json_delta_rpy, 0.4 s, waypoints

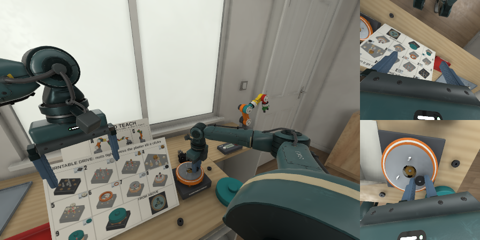R 413 -459 93, 0 0 -100, 7 -100 0, 24. L 412 -65 356, 0 0 -100, 0 100 0, 110. Base. Camera 98 -62 574, 68 -62 -40, -67 -74 0

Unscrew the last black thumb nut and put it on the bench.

{"right": {"position": {"x": -0.6, "y": -0.7, "z": 0.0}, "rotation": {"roll": 0.0, "pitch": 0.0, "yaw": -25.0}, "grip": 0.33}, "left": {"position": {"x": -0.3, "y": -0.1, "z": 0.0}}, "base": {"forward": -0.1, "left": 0.0, "turn_left": 0.0}}
